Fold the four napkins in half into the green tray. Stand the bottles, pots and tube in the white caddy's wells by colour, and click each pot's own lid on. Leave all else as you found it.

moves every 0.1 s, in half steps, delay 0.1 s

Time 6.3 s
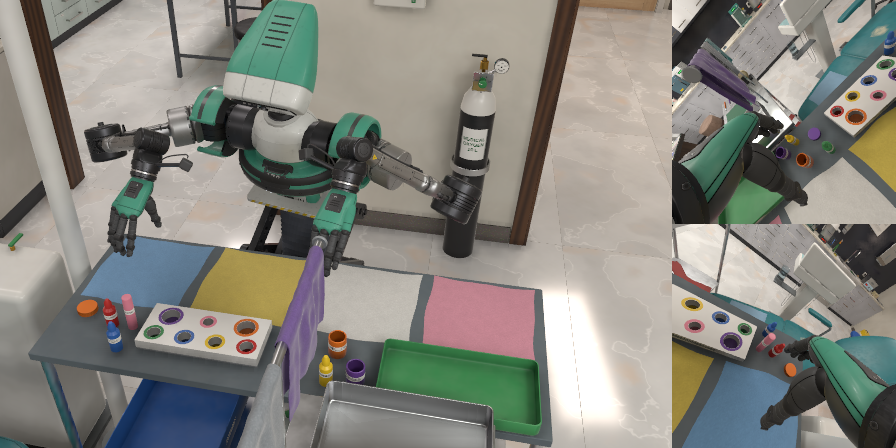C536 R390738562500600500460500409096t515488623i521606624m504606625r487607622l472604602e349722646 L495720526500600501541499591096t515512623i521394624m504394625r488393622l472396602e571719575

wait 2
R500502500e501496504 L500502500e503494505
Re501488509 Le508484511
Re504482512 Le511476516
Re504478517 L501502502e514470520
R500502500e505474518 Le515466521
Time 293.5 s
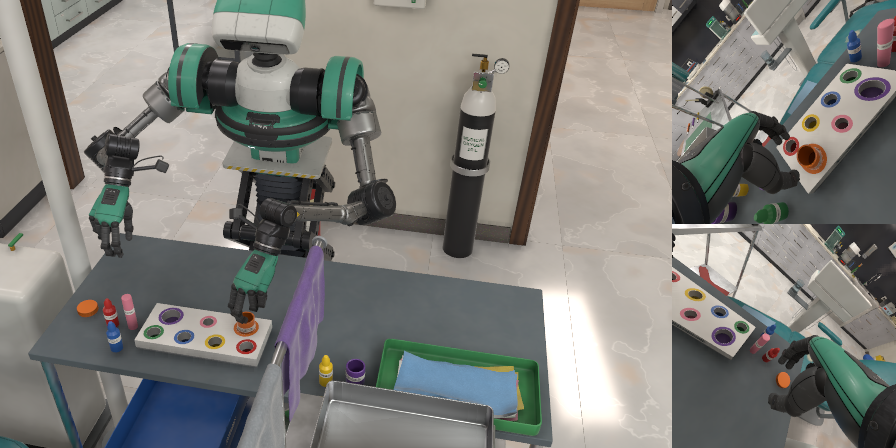C536 R378739559500600500479500402047t515516625i524578625m506578625r490540566l479539559e348731649 L454753521500600500550500587049t515485624i524421625m506421625r490460566l478461560e524737596

R490498507i500499500m500499500 L537482479500492500500
R490498507i500501500m500500501 L543486477500492500500t500502500m500499500
R489500508t500505499i500498500m500498500 L548486474500492500500t500501500
R487500509t500501500i500500501m500499500 L554488472500490500500t500501500m500499500
R487500509i500499500 L559490469500490500500
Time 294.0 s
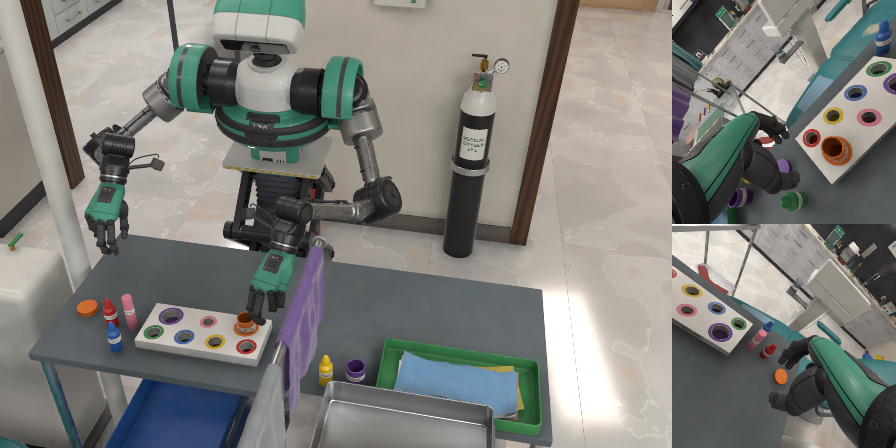C536 R375739560500600500479500402045t515518624i524578625m506577626r490540566l479539559e346730651 L463750516499600500544500590052t515487624i524420625m506420625r490460566l478461560e527734595

R487498509i500499500 L563492468500490500500t500501500i500499500m500499500
R487498509 L565492467499490498500
R487500509t500501500 L566494466500490500500
R485500510m500499500 L564498465500490500500
R485500510i500499500 L564500465500490500500
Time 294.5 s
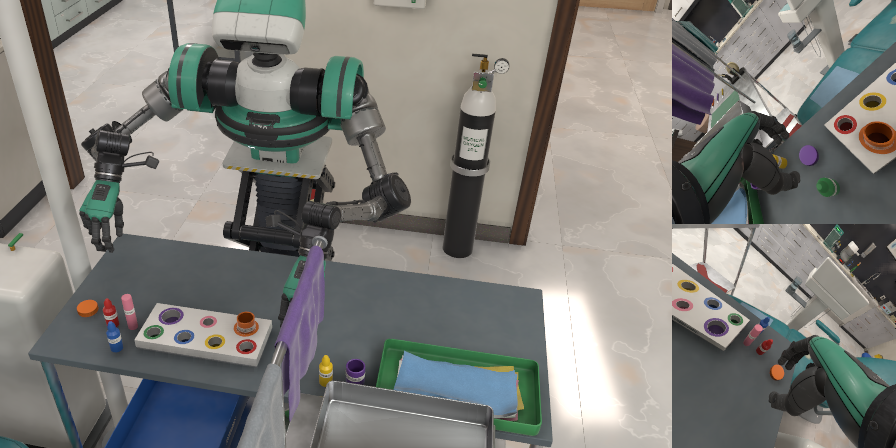C536 R371739563500600500479500402043t515518625i524576625m506577625r490540566l479539559e344729655 L482748506499600500535500594054t515488624i524419625m506419625r490460566l478461560e533731595

R485500510 L565504464499488498500
R486498508 L566504461499488498500
R489498508 L562508464500490500500
R489500508m500499500 L559510466500490500500
R487500509 L554512469500490500500
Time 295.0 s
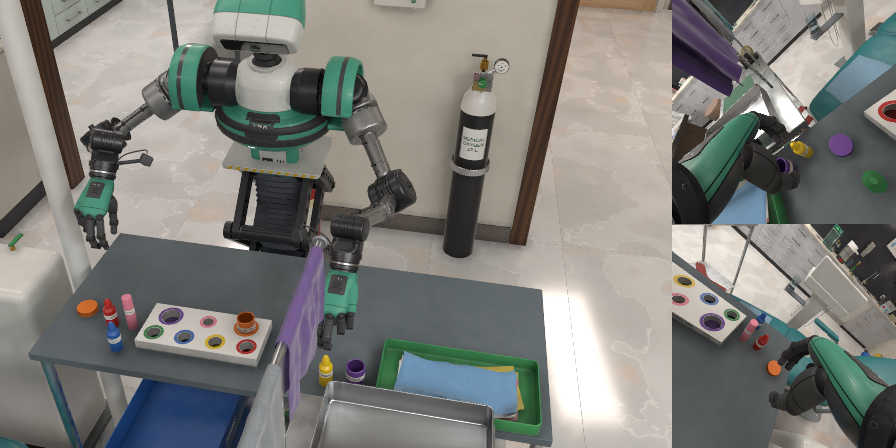C536 R368739565500600500479500402042t515518625i524575625m506576625r490540566l479539559e343728659 L498749496500600500525500597054t515488624i524419625m506419625r490460566l478461560e536728594

R487500509 L546512475499492498500
R489500508 L535514480
R490498507t500502500i500499500 L529516485
R492498506t500501500 L522522490
R492500506 L517530493500498500500
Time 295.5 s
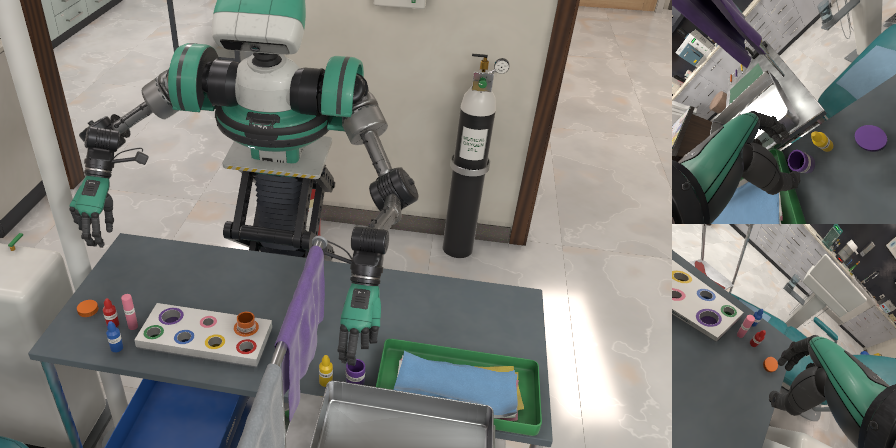C536 R365739567500600500479500402041t515519625i524575625m506575625r490540566l479539559e341727662 L509753491500600500521500598054t515488624i524419625m506419625r490460566l478461560e537726593

R493500505 L511534495
R493500505 L508530497
L503520498
R498500501 L502506499
hold
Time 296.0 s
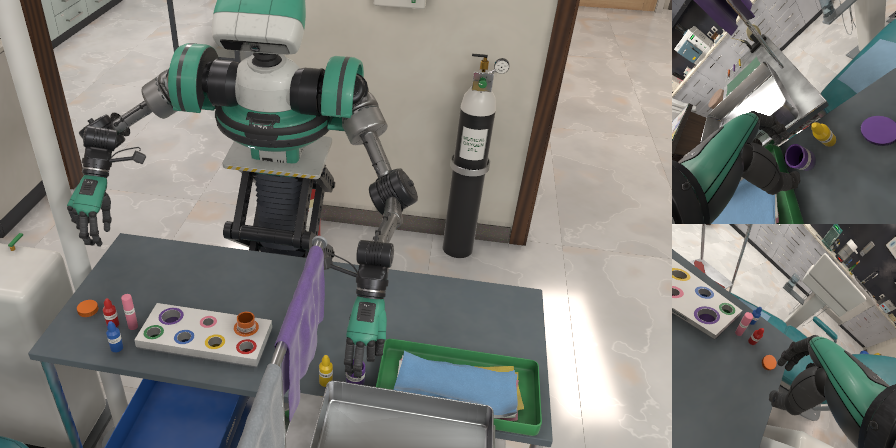C536 R363739568500600500479500402040t515519625i524574625m506575625r490540566l479539559e341727664 L511760490500600500520500598054t515488624i524419625m506419625r490460566l478461560e536727593

hold
L500504500
L500508500
L498516501
L500520500
L500524500
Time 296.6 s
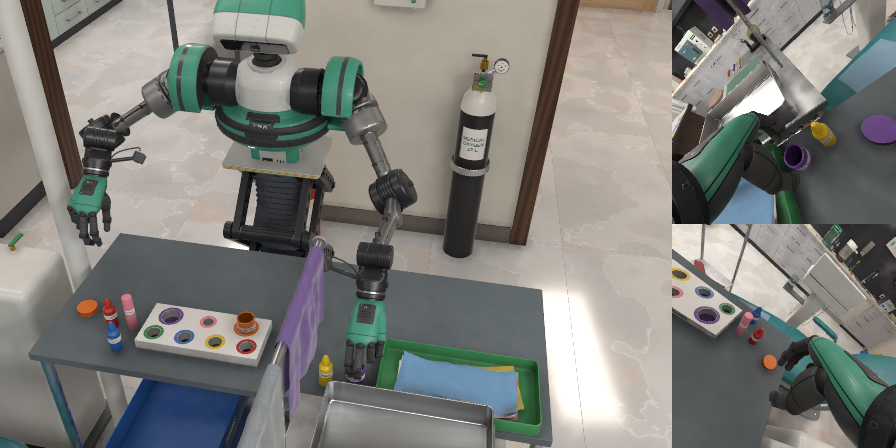C536 R363739568500600500479500402040t515519625i524574625m506575625r490540566l479539559e341727664 L511762489500600500520500598054t515488624i524419625m506419625r490460566l478461560e536728594

L500524500
L500518500
L500512500
hold
hold
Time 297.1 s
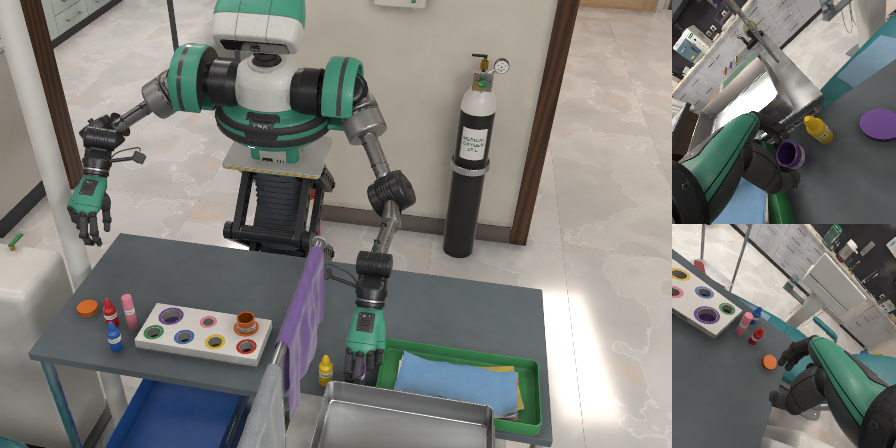C536 R363739568500600500479500402040t515519625i524574625m506575625r490540566l479539559e341727664 L511767489500600500520500598054t515488624i524419625m506419625r490460566l478461560e535729594

Lt500497500i499503500m500503500
Lt500495500i499505500m500505500
Lt500495500i500505500m500505500
Lt500496500i500505500m500505500
Lt500496500i500505500m500505500
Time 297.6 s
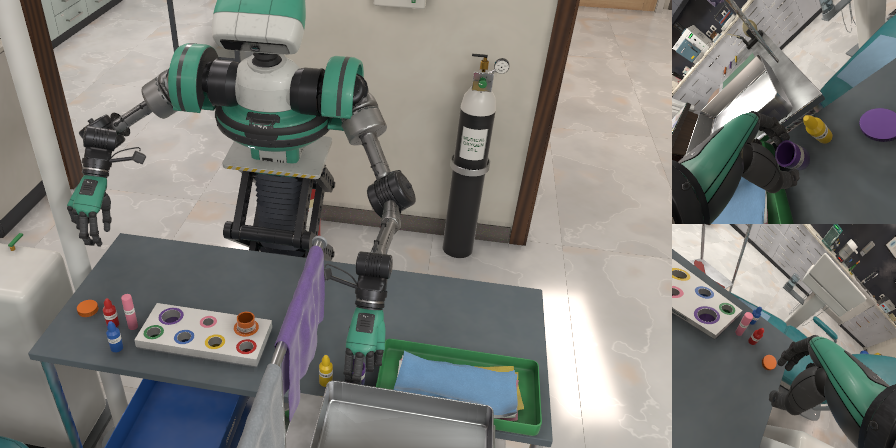C536 R363739568500600500479500402040t515519625i524574625m506575625r490540566l479539559e341727664 L511767489500600500520500598045t515483624i523423625m506423625r490460566l478461560e535729594

Lt500496500i500505500m500505500
Lt500496500i500505500m500505500
Lt500496500i500505500m500505500
Lt500501500i500499500m500505500
L501500502t500499500i500501500m500501500
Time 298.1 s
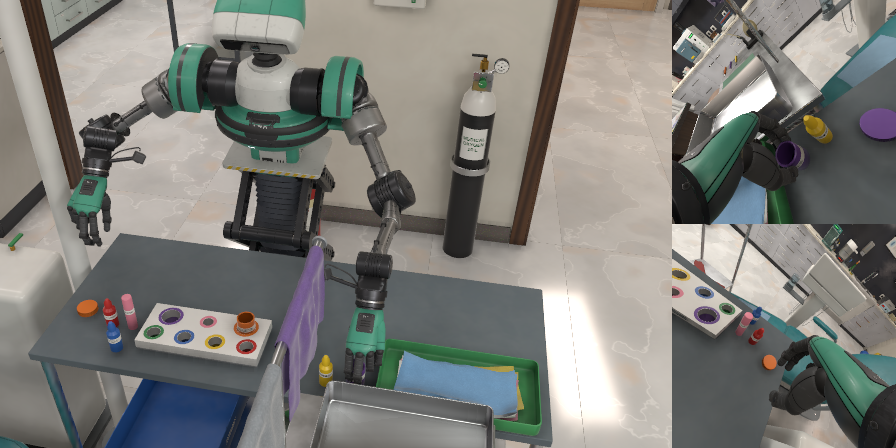C536 R363739568500600500479500402040t515519625i524574625m506575625r490540566l479539559e341727664 L511767489500600500520500598035t515480624i524429626m506430625r490460566l478461560e535729594

Lt501492499i500504499m500502499r500500499l501500499
Lt501486497i499507498m500504498r500500497l501500497
Lt501488498i499506499
Li499507499m500505498r500500497l501500497
Lr500500497l501499497
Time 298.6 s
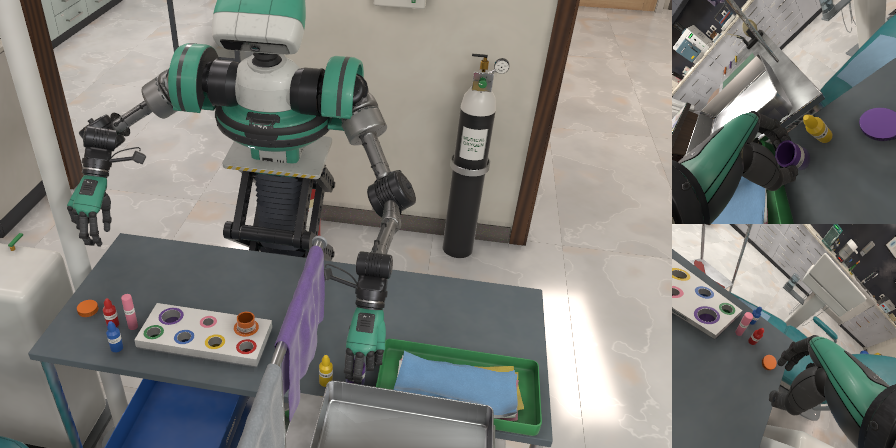C536 R363739568500600500479500402040t515519625i524574625m506575625r490540566l479539559e341727664 L511768489500600500520500598032t515478624i524430625m506432625r490460563l479461557e536729594

Lt501489498r500500497
Lt501488498r500500497l500500498
Lr500500497l500500498
Ll500500498
L500496500t501487497r500499498l500499498
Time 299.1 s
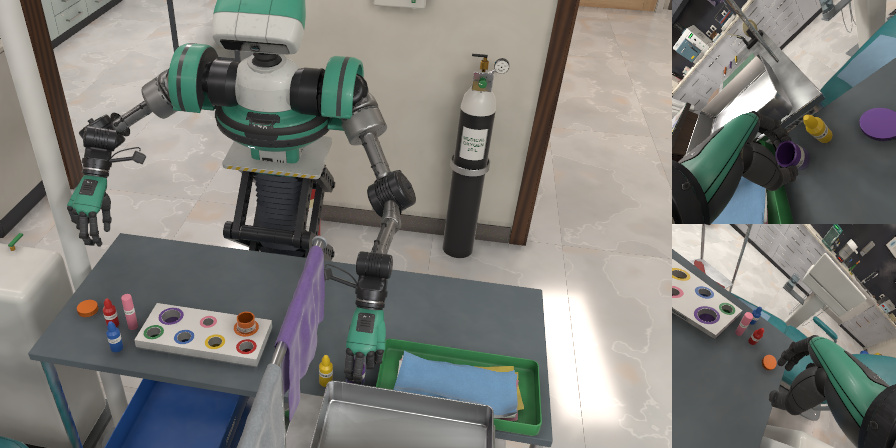C536 R363739568500600500479500402040t515519625i524574625m506575625r490540566l479539559e341727664 L511767489500600500520500598032t515478624i524430626m506432625r491460559l479461553e536729594

L500486500m500506498
L500472500i499508498r499499499l500499499e510488498
L500462503t501487497r499499499l500499499
L499460506t501486497r499498499
L496456512500504500500l500499500
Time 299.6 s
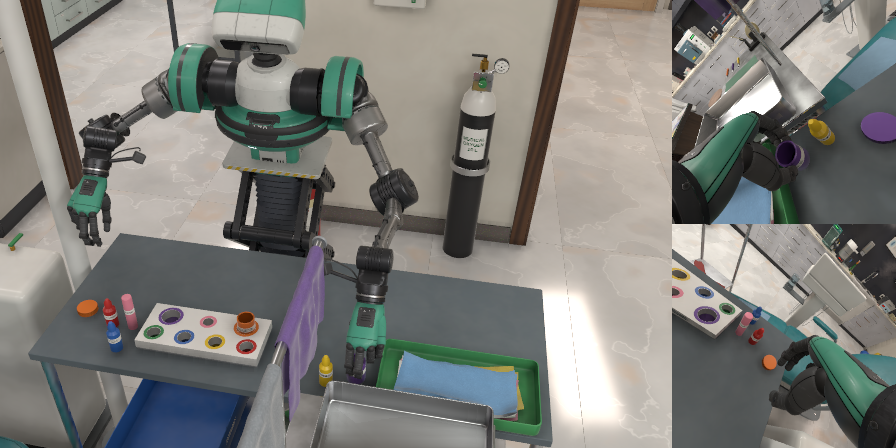C536 R363740568500600500479500402040t515519625i524574625m506575625r490540566l479539559e341727664 L511763490500600500520500598032t515478624i524430625m506432625r490459557l478459551e537727594

L492454520500506500500
L486456529500506500500t502485497
L480458534501508502500i499508498
L472464534501508502500
L464470532500508500500
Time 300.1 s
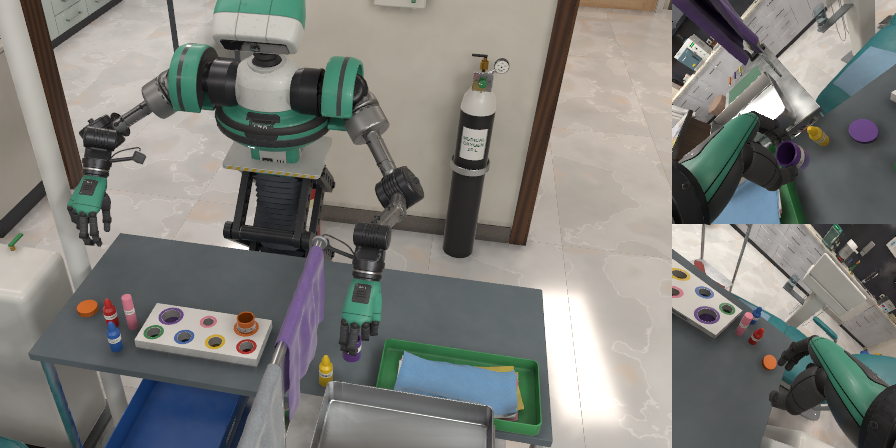C536 R363739568500600500479500402040t515519625i524574625m506575625r490540566l479539559e341727664 L509752494500600499524500597032t515478624i524430625m506432625r490458556l478458551e541727595

L452474536500508500500
L444476539501510502500
L437480539503510500500
L433486540502510499500
L429492535500510500500
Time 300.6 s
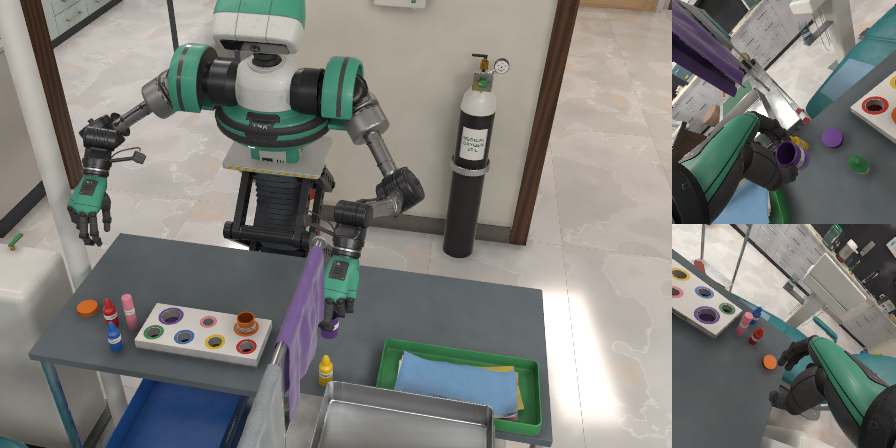C536 R363739568500600500479500402040t515519625i524574625m506575625r490540566l479539559e341727664 L495745505500600500532500595032t515478624i524430625m507432625r490458556l478458551e540729596

L430498532501510502500
L427498529501510502500
L423498527500510500500
L421500526500512500500
L421502526500512500500
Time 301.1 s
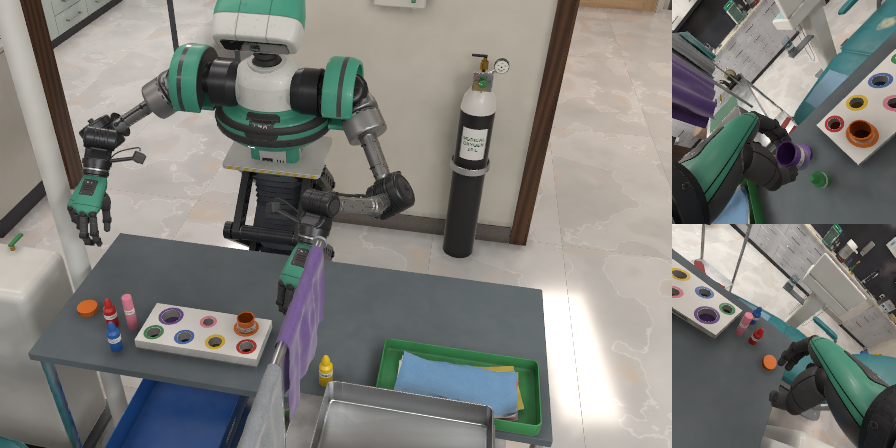C536 R363739568500600500479500402040t515519625i524574625m506575625r490540566l479539559e341727664 L476744513500600500541500591032t515478624i524430625m507432625r490458556l478458551e534731595

L421502526500510500500
L420500525500510500500
L421500523500510500500
L421504523501510502500
L423504522500510500500
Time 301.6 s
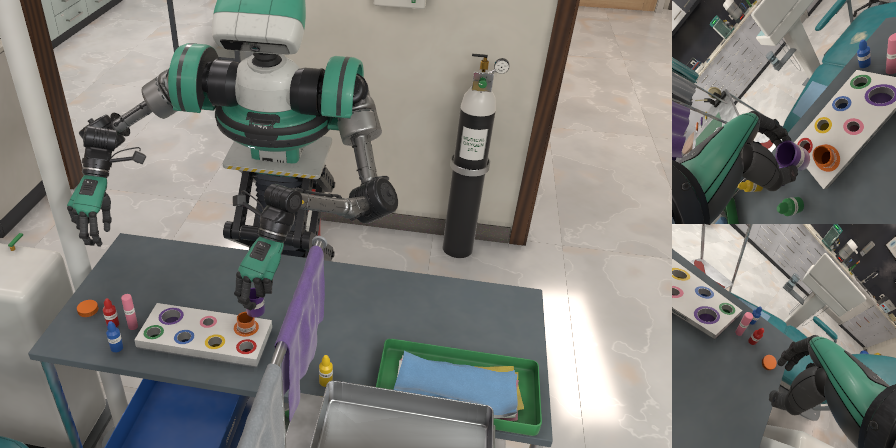C536 R363739568500600500479500402040t515519625i524574625m506575625r490540566l479539559e341727664 L455744520500600500550500587032t515478624i524430625m507432625r490458556l478458551e523732592

L423504522498510501500
L426508523498508501500
L427510522500508500500
L429510520500508500500e463488492
L432512518500508500500e474480487
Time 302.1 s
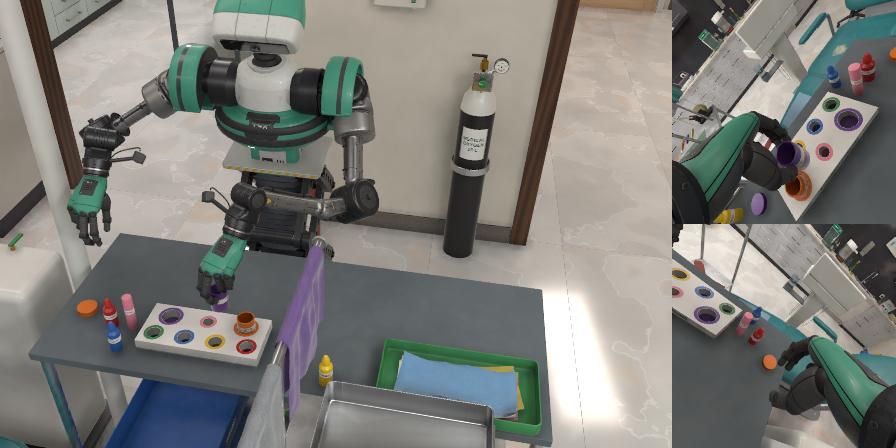C536 R363739568500600500479500402040t515519625i524574625m506575625r490540566l479539559e341727664 L437746525500600500556500583032t515478624i524430625m507432625r490458556l478458551e511732591

L437512518498508501500e474484491
L441514517501508502500e467492499
L443514516501508502500e464496501
L444516515500506500500
L446518513498506501500
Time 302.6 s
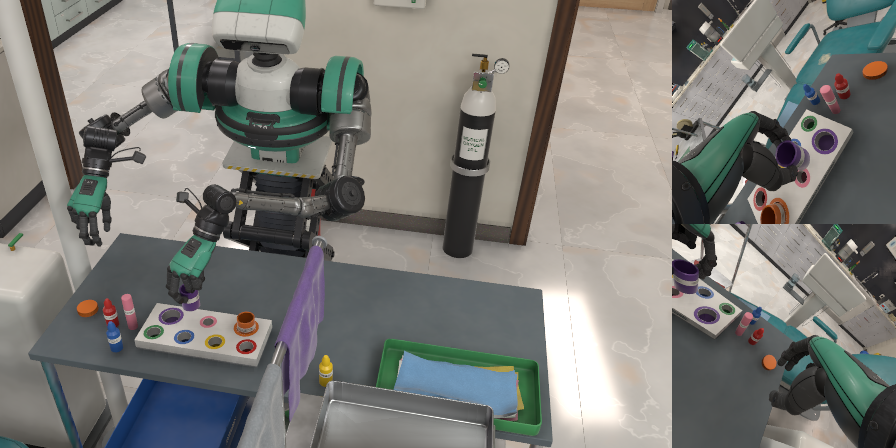C536 R363739568500600500479500402040t515519625i524574625m506575625r490540566l479539559e341727664 L418750530500600501563499578032t515478624i524430625m507432625r490458556l478458551e503728589

L449518514498508501500
L462522512
L474524508500504500500
L488528504
L496526501
